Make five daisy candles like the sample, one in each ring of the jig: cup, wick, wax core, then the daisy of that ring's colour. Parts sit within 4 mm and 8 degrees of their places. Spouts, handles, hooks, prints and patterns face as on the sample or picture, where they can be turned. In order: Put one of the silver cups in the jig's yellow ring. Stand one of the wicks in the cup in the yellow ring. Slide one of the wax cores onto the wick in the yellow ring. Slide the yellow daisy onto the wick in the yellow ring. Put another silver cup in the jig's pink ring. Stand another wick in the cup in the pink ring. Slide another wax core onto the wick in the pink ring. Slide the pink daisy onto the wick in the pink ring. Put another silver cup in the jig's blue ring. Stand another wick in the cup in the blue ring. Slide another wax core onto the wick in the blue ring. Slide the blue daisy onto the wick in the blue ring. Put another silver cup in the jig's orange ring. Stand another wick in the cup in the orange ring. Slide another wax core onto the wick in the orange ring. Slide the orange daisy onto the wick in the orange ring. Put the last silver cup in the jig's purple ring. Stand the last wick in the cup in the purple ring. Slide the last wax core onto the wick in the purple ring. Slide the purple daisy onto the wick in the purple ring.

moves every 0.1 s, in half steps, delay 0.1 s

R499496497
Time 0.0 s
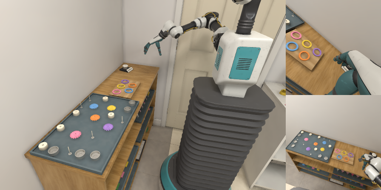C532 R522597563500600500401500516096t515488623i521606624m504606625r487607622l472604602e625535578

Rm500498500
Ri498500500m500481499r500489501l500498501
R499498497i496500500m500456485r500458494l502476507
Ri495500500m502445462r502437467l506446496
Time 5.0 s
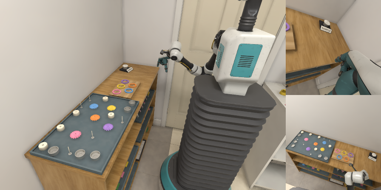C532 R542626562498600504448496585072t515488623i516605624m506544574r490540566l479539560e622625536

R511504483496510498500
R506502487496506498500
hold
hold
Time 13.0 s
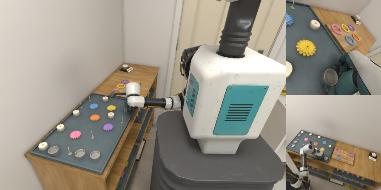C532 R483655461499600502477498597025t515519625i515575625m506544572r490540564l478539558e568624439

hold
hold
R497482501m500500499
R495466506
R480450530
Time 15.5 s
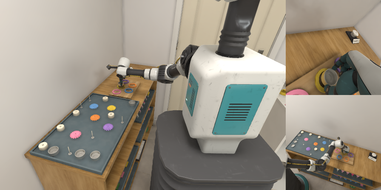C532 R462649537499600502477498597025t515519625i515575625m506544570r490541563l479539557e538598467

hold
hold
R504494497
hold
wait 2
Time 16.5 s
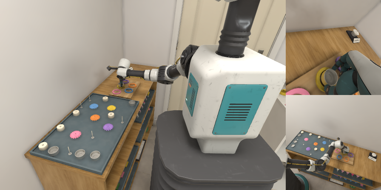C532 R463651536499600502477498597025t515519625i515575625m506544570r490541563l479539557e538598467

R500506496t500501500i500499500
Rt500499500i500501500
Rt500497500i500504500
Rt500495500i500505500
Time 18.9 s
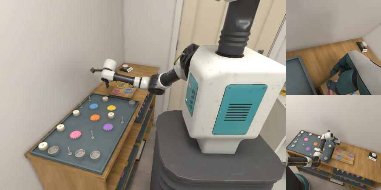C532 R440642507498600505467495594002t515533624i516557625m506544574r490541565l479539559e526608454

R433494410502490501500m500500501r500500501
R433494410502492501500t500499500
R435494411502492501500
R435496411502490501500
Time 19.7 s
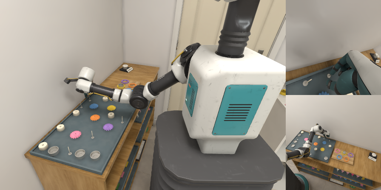C532 R413642472497600507455492589005t515532624i516561625m506544575r490540566l479539560e503611425

R475496461502496501500
R489496481
R497496492
hold
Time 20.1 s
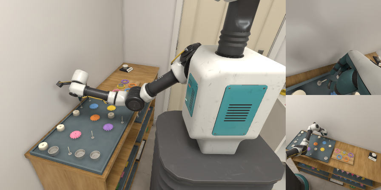C532 R407642465496600508453491588005t515532624i516561625m506544575r490540566l479539560e498609418

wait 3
R503496499
hold
hold
R503496499
hold
hold
R504512497
R504528497
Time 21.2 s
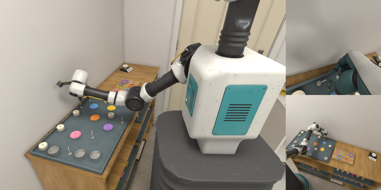C532 R407642465496600508453491588005t515532624i516561625m506544575r490540566l479539560e498609418

R504536497
R504528497
R504518497
R501508498
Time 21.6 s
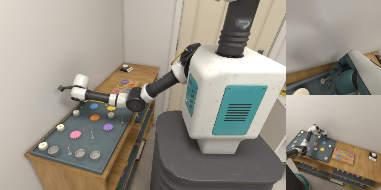C532 R408649465496600508453491588005t515532624i516561625m506544575r490540566l479539560e499611418

R501500498
hold
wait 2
Rt500505500i500497501
hold
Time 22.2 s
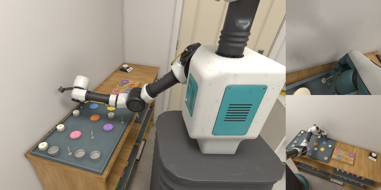C532 R408650465496600508453491588005t515532624i516561625m506544575r490540566l479539560e499611418

Rt500505500i500496500
Rt500505500i501494500
Rt500505500i501494500
Rt500505500i501494500
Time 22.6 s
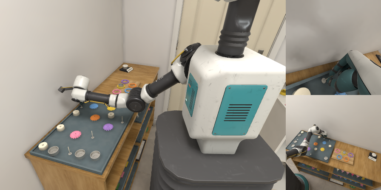C532 R408650465496600508453491588000t515539625i516556626m506544575r490540566l479539560e499611418

R503490499t500501500i500497499m500500499
R503478499t500501499r500500499l500500499
R503476499m500500498
R502484496
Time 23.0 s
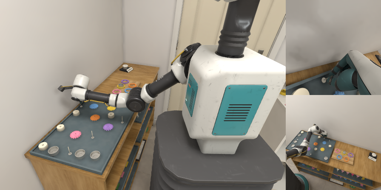C532 R408648465496600508453491588000t515539625i516554626m506544574r490540566l479539560e499611418

Rr500500499l500500499
hold
hold
R508484506
R516470517
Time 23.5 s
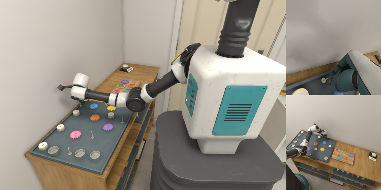C532 R408647465496600508453491588000t515539624i516554626m506544573r490540564l479539558e499610418

R534458539500502500500
R549456558500506500500
R560456573500508500500
R564460577501506498500
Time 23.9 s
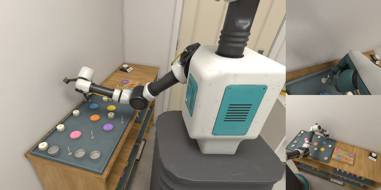C532 R415639474496600508455491589000t515539624i516554626m506544573r490540564l479539558e503612424

R567472581501506498500
R569486582501508498500
R570494584501508498500
R570494584501508498500
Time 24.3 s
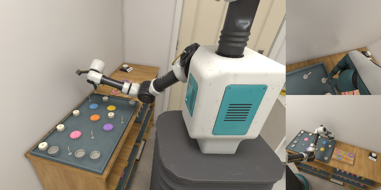C532 R428635491498600508459491591000t515539624i516554626m506544573r490540564l479539558e512612439

R570494584500508500500
R568496583500506500500
R570496584500506500500
R568496583501508498500
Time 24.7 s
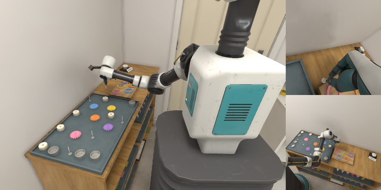C532 R442635509498600508464492593000t515539624i516554626m506544573r490540564l479539558e525607454

R569502582501508498500
R569510582501508498500
R566516578500506500500
R560518573500506500500
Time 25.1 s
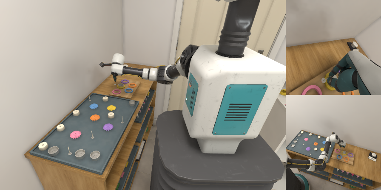C532 R453637524500600509468492594000t515539624i516554626m506544573r490540564l479539558e537598467

R544518551
R528518530503504499500
R511510510
hold
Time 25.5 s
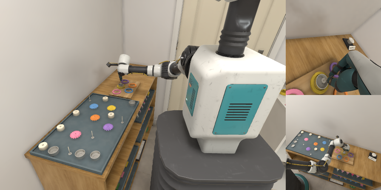C532 R463642536500600509471491595000t515539624i516554626m506544573r490540564l479539558e543593471

R501496498500500500500
hold
hold
R502506496
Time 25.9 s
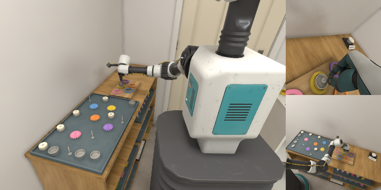C532 R463642536500600509472491596000t515539624i516554626m506544573r490540564l479539558e543594471

R500514496
R500520496
R500516496
R502510496
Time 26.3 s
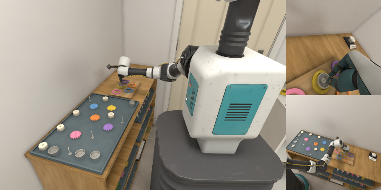C532 R463645536501600509472491596000t515539624i516554626m506544573r490540564l479539558e542596470

R503502499i500499500
Rt500501500
Rt500499500i500501500
Rt500496500i500503500
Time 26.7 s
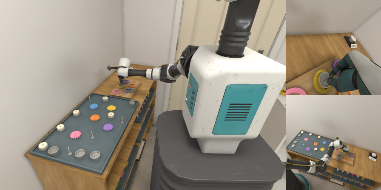C532 R463647536501600509472491595000t515539625i516554626m506544573r490540564l479539558e542597469

Rt500494500i499506500
Ri499507500m500500501r500500501l500500501
Ri499505499
Rm500500501
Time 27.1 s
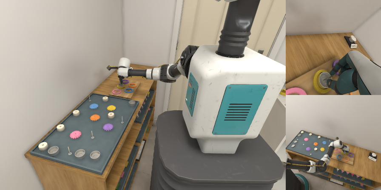C532 R463647536500600509472491596003t515533625i515560626m506544573r490540565l479539559e542597469

Ri500501500
hold
Rr500500501
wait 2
R502480496
R502460496t500495500i499505500
R498428490t500485500i499514500
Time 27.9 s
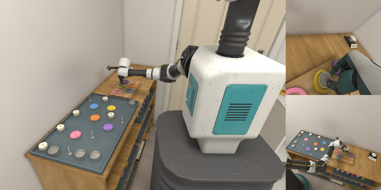C532 R463646536500600509472492596005t515533625i516561626m506544574r491540566l479539559e542596469

R489416477499498502500
R472438445
R456474413497496501500
R446500394497496501500
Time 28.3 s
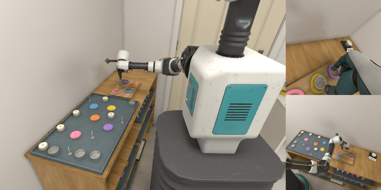C532 R460632532499600509471491595025t515519625i515575626m506544574r491540566l479539559e544589474

R442504393497496501500
R442506393497496501500
R442506393496496503500
R444506393496496503500
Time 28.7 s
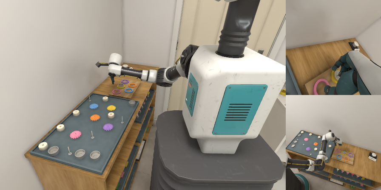C532 R450633513499600507469492595027t515518625i515575626m506544574r491540566l479539559e535603463

R444504393499496502500
R444506393499496502500
R444506393497496501500
R446506394496496503500
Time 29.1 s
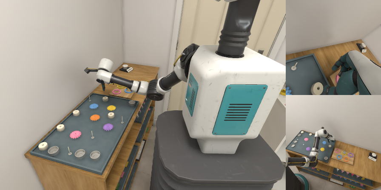C532 R439635492497600506466493594027t515518625i515575626m506544574r491540566l479539559e522614445

R446504394496496503500
R446506394499496502500
R445504396499496502500
R444506393496496503500
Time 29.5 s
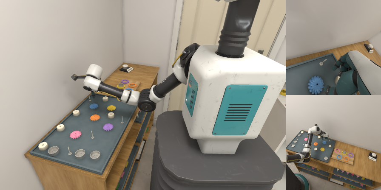C532 R427637470496600504464495593027t515518625i515575626m506544574r491540566l479539559e511618426

R446504394496496503500
R446504394498496504500
R446504394499496502500
R444506393497496501500
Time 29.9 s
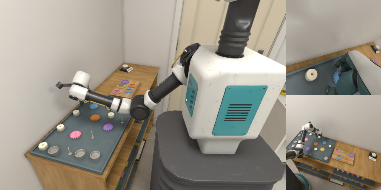C532 R416638449494600502461496592027t515518625i515575626m506544574r491540566l479539559e503616408

R445504396496496503500
R447504397498496504500
R453504407498496504500
R464502428
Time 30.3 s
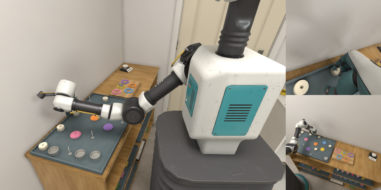C532 R403640425493600500459497591027t515518625i515575626m506544574r491540566l479539559e496609394

R478500455
R491498478
hold
hold
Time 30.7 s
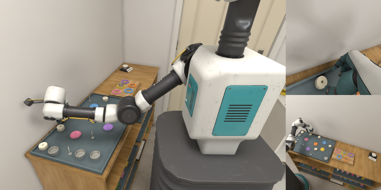C532 R397641414492600500458497591027t515518625i515575626m506544574r491540566l479539559e492604388

hold
R503520499500498500500
R503544499
R503558499
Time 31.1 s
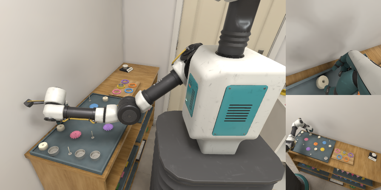C532 R397642414492600500457497590027t515518625i515575626m506544574r491540566l479539559e492605388

R501550498
R501538498
R503522499
R503508499
